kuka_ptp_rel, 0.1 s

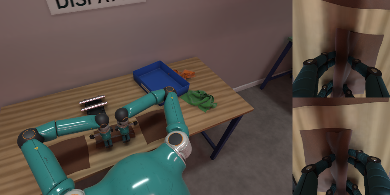R joints 99 57 -67 131 85 -93 -76, 380 -102 24, 9 -2 -100, -98 15 -9, 28, tips 0 -22 146, 12 24 147, -12 22 148. L joints 120 43 -87 116 -88 77 90, 400 -1 26, 9 -2 -100, 98 -15 9, 28, tips 0 24 146, 12 -20 147, -12 -22 148. Torso joints 410. Base. Camera -181 104 977, 58 -37 -72, -53 -85 1

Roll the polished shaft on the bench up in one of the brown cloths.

R: PTP_REL {A1 0.14, A2 -0.04, A3 0.28, A4 -0.73, A5 1.19, A6 -0.15, A7 -0.65}
R: GRIP(12.7)
L: PTP_REL {A1 -0.09, A2 0.16, A3 0.43, A4 -0.72, A5 1.38, A6 0.29, A7 -1.12}
L: GRIP(0.0)
